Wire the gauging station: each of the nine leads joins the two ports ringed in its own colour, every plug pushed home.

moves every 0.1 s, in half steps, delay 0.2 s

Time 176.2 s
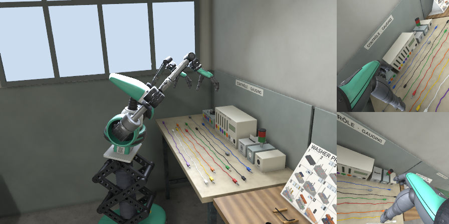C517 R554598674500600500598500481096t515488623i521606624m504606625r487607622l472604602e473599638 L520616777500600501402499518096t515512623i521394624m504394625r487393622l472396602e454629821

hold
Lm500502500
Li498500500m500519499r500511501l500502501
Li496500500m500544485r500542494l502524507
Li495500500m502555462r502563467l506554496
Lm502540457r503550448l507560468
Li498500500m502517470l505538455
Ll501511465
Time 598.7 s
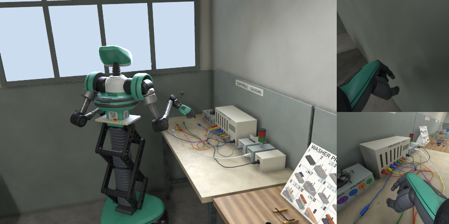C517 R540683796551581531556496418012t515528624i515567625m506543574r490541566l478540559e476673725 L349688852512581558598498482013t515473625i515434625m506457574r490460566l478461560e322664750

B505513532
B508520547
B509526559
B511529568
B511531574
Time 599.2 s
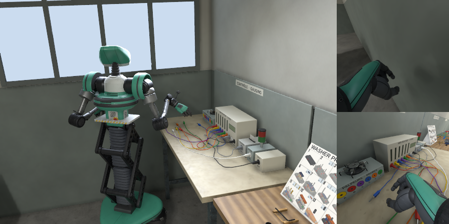C517 R528683818546581537567496425012t515528624i515567625m506543574r490541566l478540559e473673741 L332687850504581559600499495013t515473625i515434625m506457574r490460566l478461560e317664746

B511532576
B511531574
B510529569
B509525560
B507520548
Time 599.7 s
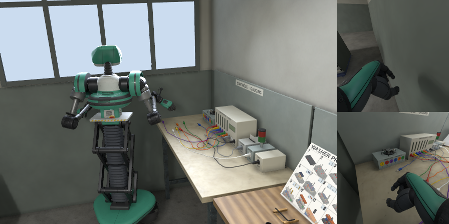C517 R493683860535581548584496445012t515528624i515567625m506543574r490541566l478540559e460673771 L295688840489581558598498521013t515473625i515434625m506457574r490460566l478461560e308664735

B506514533
B503507518
hold
hold
R504500499
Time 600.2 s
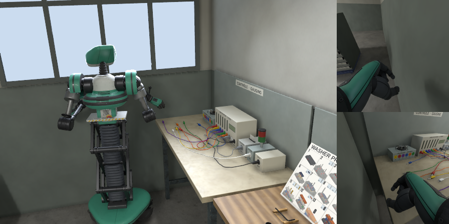C517 R475683874530581551589496454012t515528624i515567625m506543574r490541566l478540559e453673782 L281688833483581557595498531013t515473625i515434625m506457574r490460566l478461560e306664730

hold
hold
hold
hold
hold
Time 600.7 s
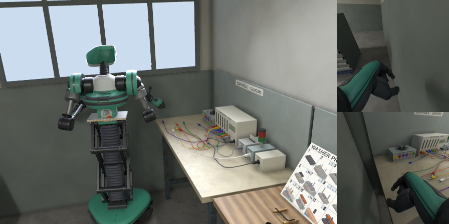C517 R476683874530581551589496454012t515528624i515567625m506543574r490541566l478540559e453673782 L281688833483581557595499531013t515473625i515434625m506457574r490460566l478461560e306664730

hold
R510502502498498501500
R531504508496494501500
R560508511493490504500e511496498
R588510514491486508500e515496495
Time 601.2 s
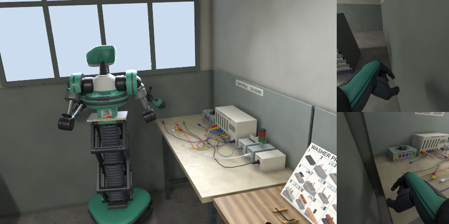C517 R479683875528581551590496456012t515528624i515567625m506543574r490541566l478540559e454672782 L281687833483581557595499531013t515473625i515434625m506457574r490460566l478461560e306664730

R611510512492482509500e522492494
R630502507494478508500e528490492
R642492499500478506500e529488491
R646482488505480503500e528488489
R638472479508482501500e526488488
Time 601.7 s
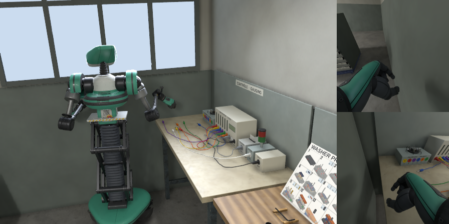C517 R507685877514586549596500471012t515528624i515567625m506543574r490541566l478540559e460670781 L281687833483581557595499531013t515473625i515434625m506457574r490460566l478461560e306664730

R622468473510484496500e522490489
R601468473512488495500e518492490
R573472477510494494500e512494492
R541482486506498495500e506496495
R515494495503500497500
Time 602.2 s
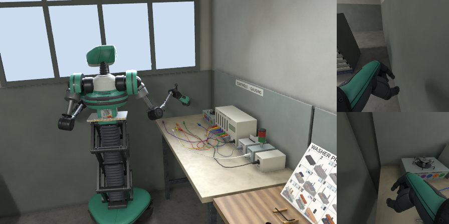C517 R536678871509582557599501484012t515528624i515567625m506543574r490541566l478540559e465668778 L281687833483581557595499531013t515473625i515434625m506457574r490460566l478461560e306664730

hold
hold
hold
R504502486500498500500t500499500i500501500
R508506469
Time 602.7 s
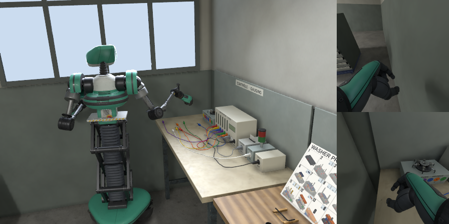C517 R538677871510581558599500484012t515528624i515567625m506543574r490541566l478540559e466668778 L281687833483581557595499531013t515473625i515434625m506457574r490460566l478461560e306664730

R515510447500492500500
R521514432500486500500
R529518417500480500500
R532522409500476500500
R532522406499474498500e504478412
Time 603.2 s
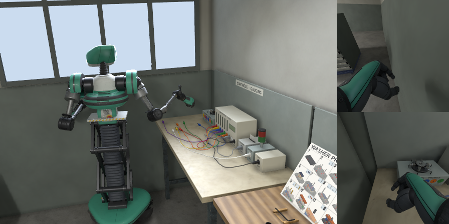C517 R542680857504581558600500493014t515527624i515568625m506543574r490541566l478540559e464668766 L281687833483581557595499531013t515473625i515434625m506457574r490460566l478461560e306664730

R531522404499476498500e505472417
R531520404500476500500
R531520404500476500500
R531522404500476500500
R532524406500476500500
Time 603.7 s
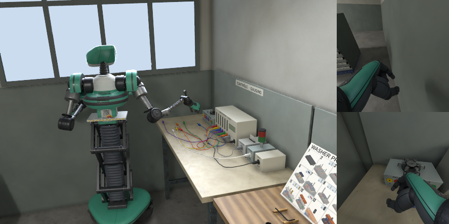C517 R549686834492581557599500513014t515527624i515568625m506543574r490541566l478540559e465662749 L281687833483581557595499531013t515473625i515434625m506457574r490460566l478461560e306664730

R530530413500478500500
R527536427500482500500
R516546452500488500500
R507548478
R502542499
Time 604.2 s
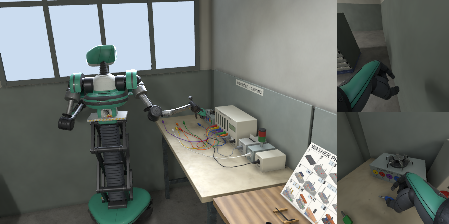C517 R556695811481582555595500532014t515527624i515568625m506543574r490541566l478540559e467655739 L281687833483581557595499531013t515473625i515434625m506457574r490460566l478461560e306664730

R501530507
R500514506
R500504503
hold
hold
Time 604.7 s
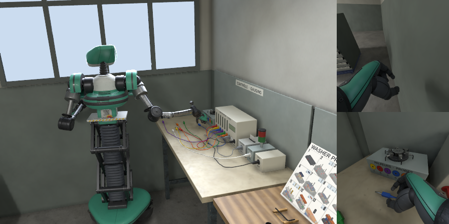C517 R556702812481582555595500533014t515527624i515568625m506543574r490541566l478540559e466657741 L281687833483581557595499531013t515473625i515434625m506457574r490460566l478461560e306664730

R502508509
R504518517500498500500
R503526521499496498500
R501530520
R499526514500498500500
R497518508
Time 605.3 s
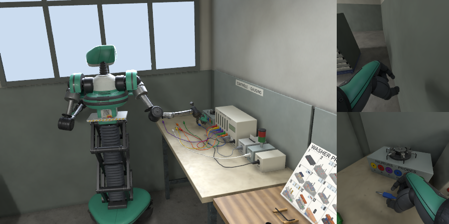C517 R557706815481582554594500534014t515527624i515568625m506543574r490541566l478540559e468658745 L281687833483581557595499531013t515473625i515434625m506457574r490460566l478461560e306664730

R498508504
hold
hold
Rt500502500i500497500
Rt500504500i500495500
Rt500504500i500495500
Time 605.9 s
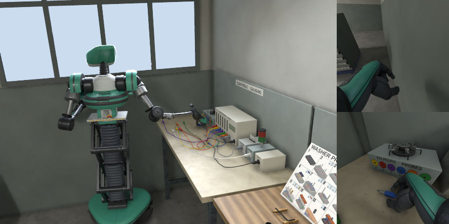C517 R556709817480582554594500535014t515527624i515568625m506543574r490541566l478540559e468659746 L281687833483581557595499531013t515473625i515434625m506457574r490460566l478461560e306664730

Rt500504500i500494500
Rt500504500i501494500
Ri501494500
Rt500504500i501494500
Rt500504499i501494498r500500499
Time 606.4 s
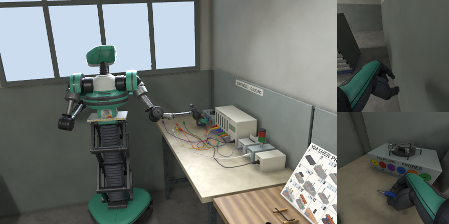C517 R556709817480582554594500535004t515532624i516559626m506543574r490541566l478540559e468659746 L281687833483581557595499531013t515473625i515434625m506457574r490460566l478461560e306664730

Rt501514495i502485494m500500498r500500497l501500498
Rt502523491i504478489m500500497
R500500500t503525490i505477489m500500497r500500497l501500497
Rt503525490i505476489m500500497r500500497
Rt503525490m500500497r500500497l500500498
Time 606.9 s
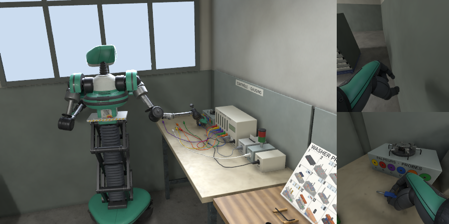C517 R556709817480582554594500535001t515533624i516556625m506543572r490541564l479540557e468659746 L281687833483581557595499531013t515473625i515434625m506457574r490460566l478461560e306664730

Rm500500497r500500497l500500498
Rm500500497r500500497l500500498
R500496500
R498484501m500500497r500501497l500501498
R497468500500502500500
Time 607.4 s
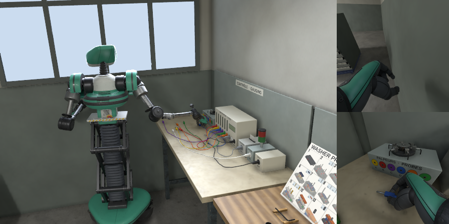C517 R556709816480582554594500535001t515534624i516557625m507544567r490540559l479540554e468659746 L281687833483581557595499531013t515473625i515434625m506457574r490460566l478461560e306664730

R490458498500510500500m500500497l500501498
R480454496498520501500
R478464496498528501500m500501498r499501499l500501499
R483474496500534500500
R487484498500536500500
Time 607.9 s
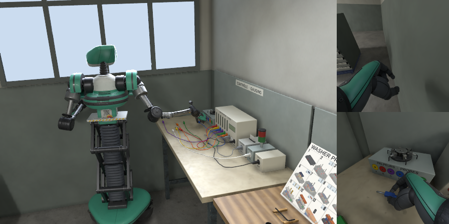C517 R554700816485582555597500525001t515534624i516557625m507544564r490541557l478541551e463659740 L281687833483581557595499531013t515473625i515434625m506457574r490460566l478461560e306664730

R489486499500538500500
R489488499500538500500
R489488499500538500500
R490488501500538500500
R492488499500538500500
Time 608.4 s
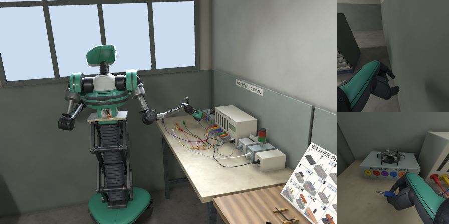C517 R552696815504582557600500493002t515534624i516557625m507545563r490542556l478542551e452666744 L281687833483581557595499531013t515473625i515434625m506457574r490460566l478461560e306664730

R493490501500536500500
R493490501500536500500
R493488501500538500500
R493488501499538498500
R493488501499538498500
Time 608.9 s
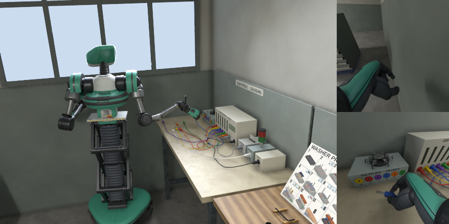C517 R550693815523582553592500460002t515534624i516557625m507545563r490542556l478542551e444673757 L281687833483581557595499531013t515473625i515434625m506457574r490460566l478461560e306664730

R494488502500538500500e489510549
R496488501498538501500
R497488503498536501500
R497488503500536500500
R497488503500538500500
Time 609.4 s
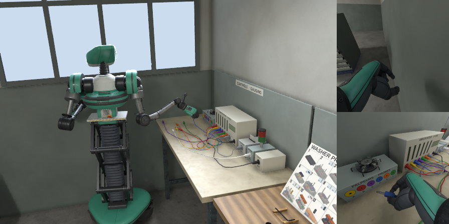C517 R549690815540582542573499432002t515534624i516557625m507545563r490542556l478542551e441676770 L281687833483581557595499531013t515473625i515434625m506457574r490460566l478461560e306664730

R501488502500538500500
R505492503500538500500
R510500505499538498500
R514506507497538500500
R519516507498536501500e532486546
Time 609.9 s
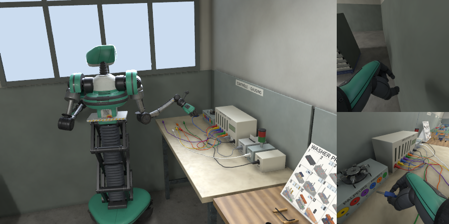C517 R550687815552581527546500411002t515534624i516557625m507545563r490542556l478542551e443675784 L281687833483581557595499531013t515473625i515434625m506457574r490460566l478461560e306664730

R523522509500534500500e537484542
R529534509500522500500
R533540508
R528536505t505525490r500501499
R520526504
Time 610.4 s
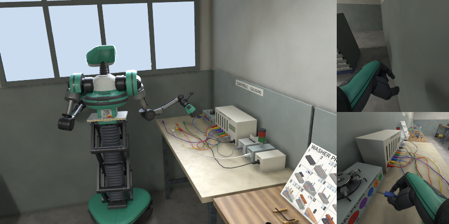C517 R556693816557581511521499402002t515534624i516557625m507545563r490542556l478542551e451671794 L281687833483581557595499531013t515473625i515434625m506457574r490460566l478461560e306664730

R510512502
hold
hold
R500500500500502500500
R504502502501504502500
R510502502
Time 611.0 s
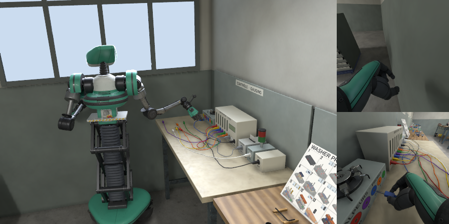C517 R560698817557581512522499402002t516534624i516557625m507545563r490543556l478542551e453671794 L281687833483581557595499531013t515473625i515434625m506457574r490460566l478461560e306664731

R513500502
R513498502
R510498502
R510498502
R510500502
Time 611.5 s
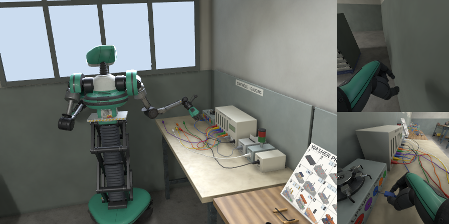C517 R562698818557582511520499402002t516534624i516557625m507545563r490543556l478542551e456669796 L281687833483581557595499531013t515473625i515434625m506457574r490460566l478461560e306664731

R507500502
hold
hold
hold
R504498502
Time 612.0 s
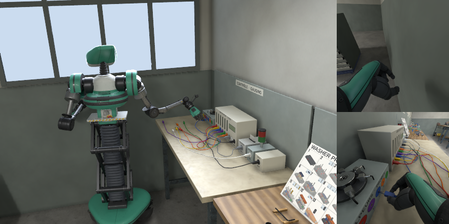C517 R564698818557582511520499402002t516534624i516557625m507545563r490543556l478542551e457668796 L281687833483581557595499531013t515473625i515434625m506457574r490460566l478461560e306664730

R510498505
R514498504
R514500504
hold
hold
hold
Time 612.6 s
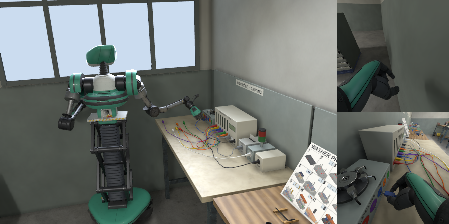C517 R566698819557582511520499402002t516534624i516557625m507545563r490543556l478542551e459667797 L281687833483581557595498531013t515473625i515434625m506457574r490460566l478461560e306664730

hold
R505498503503504500500t504529487i506471485
R508498506506510500500t506542476i509460473r500500501
R513500509508514501500t507544474i510458471
R516500510510514502500t507544473i510457470
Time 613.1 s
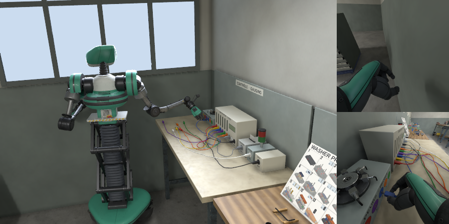C517 R567698819557582511518501402001t515534624i516557625m507545563r490543556l478542551e460667798 L281687833483581557595499531013t515473625i515434625m506457574r490460566l478461560e306664731

R517500507t508542474i511455468r500501499
Rt509538477i512451466
R511500501502500499500t509536478
hold
R511500504502500499500
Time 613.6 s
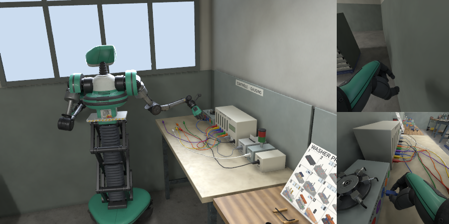C517 R568698820556582510510506401000t514541622i515562626m507545563r490543556l478542551e463664802 L281688833483581557595498531013t515473625i515434625m506457574r490460566l478461560e306664730

R514500507506508500500
R516500510510512502500t509535479i512449465
R518500508508510501500
hold
Rt509533480i513448464
hold
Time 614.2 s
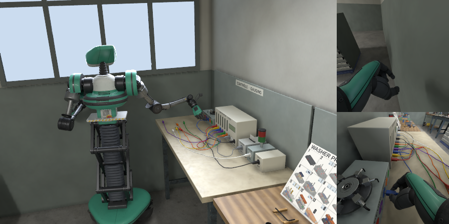C517 R569698821556582510503510401000t514542621i515563626m507545563r490543556l478542551e465661804 L281688833483581557595498531013t515473625i515434625m506457574r490460566l478461560e306664731

R508500503502500499500
R512500508504504499500
R516498510507508499500
R516498510506508500500t509532481i513447464
hold
Rt509529483
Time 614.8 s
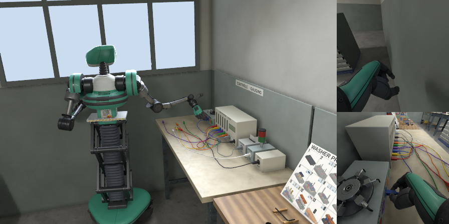C517 R570698822557582510499513401000t513544621i515565626m507545563r490543556l478542551e467659806 L281688833483581557595498531013t515473625i515434625m506457574r490460566l478461560e306664731

R508500503
Rt507522489i510454477
R507500502t503508497i503483496
R506500498t500499500i500501500
R505502496
R503504495t501499499i500502499
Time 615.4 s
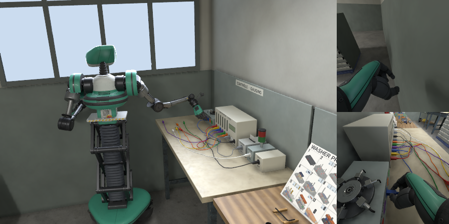C517 R570698822557582510498514401000t512543621i515567627m507545563r490543556l478542551e467659806 L281687833483581557595498531013t515473625i515434625m506457574r490460566l478461560e306664730

R501502492t501499500i500502500
R496500490t501493501i500504500m500500502r500499501l500499501
R488492489t502489502i500501499m500499506r500499502
R478484493t503487502i500497499r500498506l501498505
R465472496t502491502m500500506r500499504l501499503
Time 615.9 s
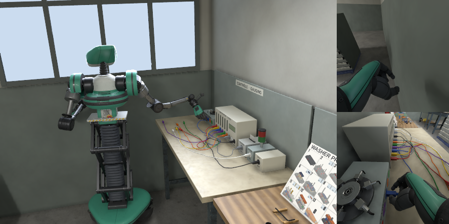C517 R570697820557582510498514401008t513535622i515571626m507544565r490542557l478541552e466660805 L281687833483581557595499531013t515473625i515434625m506457574r490460566l478461560e306664731

R452466494t501496501i500497500m499500505r500499507l501498504
R438460493t500500501m499500505r500499505l500499504
R433460492m500500502r500499503
R434464494m500500502r500500502e454522487
R442470494r500500501l501500501
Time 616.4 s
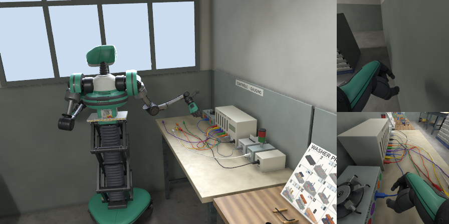C517 R557689818557582511498514401013t515527624i515567625m506543573r490540565l478539558e455667803 L281687833483581557595499531013t515473625i515434625m506457574r490460566l478461560e306664731

R455476497
R466484498
R480490499
hold
hold
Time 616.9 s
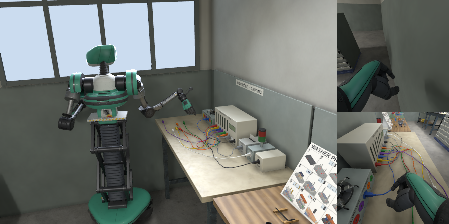C517 R546683817557582510498514401013t515527624i515567625m506543574r490540566l479539559e447670801 L281687833483581557595499531013t515473625i515434625m506457574r490460566l478461560e306664730

hold
R487504503500492500500t500499500i500501500
R475508508499482498500
R471510506497472497500
R477508504499466496500
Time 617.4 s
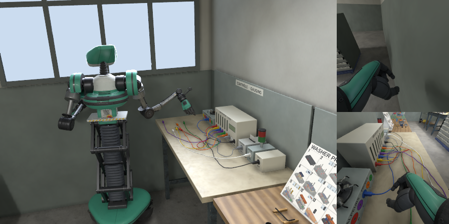C517 R543684818556582513504514401014t515526624i515568625m506543574r490540566l479539559e444671800 L281687833483581557595499531013t515473625i515434625m506457574r490460566l478461560e306664730

R483506502499462496500i500499500
R486504502499462498500
R487504500499462498500
R487504500497462497500e480512443
R489506499499464496500e491510428
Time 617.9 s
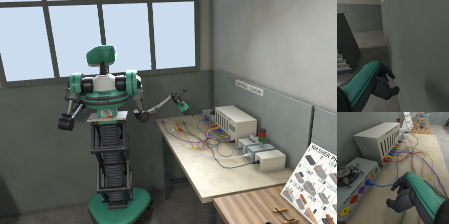C517 R538686819551581530535512407014t515526624i515567625m506543574r490540566l479539559e436675789 L281687833483581557595499531013t515473625i515434625m506457574r490460566l478461560e306664730

R489506499499464496500e502506416
R490506501497462497500e509500413
R490504501497462497500e514494412
R490504501499462496500e515488410
R490506501499462496500e518482411
